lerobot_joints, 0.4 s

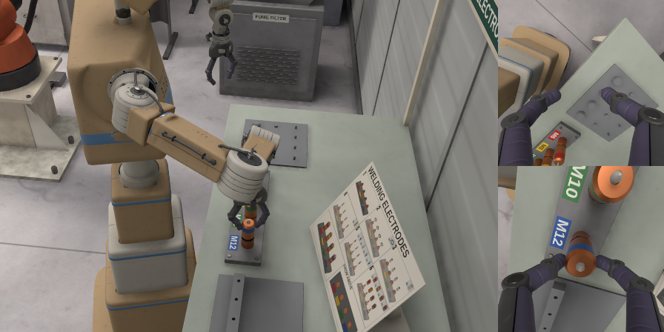R joints 77 46 -102 116 -74 -17 157, 301 -290 103, 0 0 -100, 100 2 0, 33, tips 0 -25 146, 0 24 146. L joints 112 46 -119 128 -71 4 15, 310 298 221, 0 0 -100, 89 45 0, 49, tips 0 33 146, 0 -33 147. Torso joints 659. Base. Camera 69 -1307 1245, 16 73 -66, 98 -18 4
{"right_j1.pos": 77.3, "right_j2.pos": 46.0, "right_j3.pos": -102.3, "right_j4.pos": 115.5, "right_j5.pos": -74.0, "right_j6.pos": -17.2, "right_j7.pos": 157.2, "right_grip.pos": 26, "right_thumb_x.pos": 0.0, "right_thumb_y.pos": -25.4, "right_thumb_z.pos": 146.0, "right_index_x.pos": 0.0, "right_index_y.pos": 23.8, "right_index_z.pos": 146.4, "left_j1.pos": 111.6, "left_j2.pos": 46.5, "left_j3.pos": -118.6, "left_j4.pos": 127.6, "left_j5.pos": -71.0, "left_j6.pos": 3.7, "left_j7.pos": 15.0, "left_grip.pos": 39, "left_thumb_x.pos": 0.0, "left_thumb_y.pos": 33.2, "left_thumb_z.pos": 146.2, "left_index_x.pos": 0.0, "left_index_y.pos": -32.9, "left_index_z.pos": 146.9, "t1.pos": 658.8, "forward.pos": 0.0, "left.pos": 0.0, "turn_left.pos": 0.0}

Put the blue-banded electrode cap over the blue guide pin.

{"right_j1.pos": 80.1, "right_j2.pos": 45.3, "right_j3.pos": -106.5, "right_j4.pos": 115.9, "right_j5.pos": -71.6, "right_j6.pos": -16.5, "right_j7.pos": 112.7, "right_grip.pos": 34, "right_thumb_x.pos": 0.0, "right_thumb_y.pos": -31.0, "right_thumb_z.pos": 146.3, "right_index_x.pos": 0.0, "right_index_y.pos": 29.5, "right_index_z.pos": 146.9, "left_j1.pos": 111.7, "left_j2.pos": 46.5, "left_j3.pos": -118.6, "left_j4.pos": 127.6, "left_j5.pos": -71.1, "left_j6.pos": 3.8, "left_j7.pos": 15.0, "left_grip.pos": 39, "left_thumb_x.pos": 0.0, "left_thumb_y.pos": 33.3, "left_thumb_z.pos": 146.1, "left_index_x.pos": 0.0, "left_index_y.pos": -33.0, "left_index_z.pos": 146.9, "t1.pos": 658.6, "forward.pos": 0.0, "left.pos": 0.1, "turn_left.pos": 0.0}
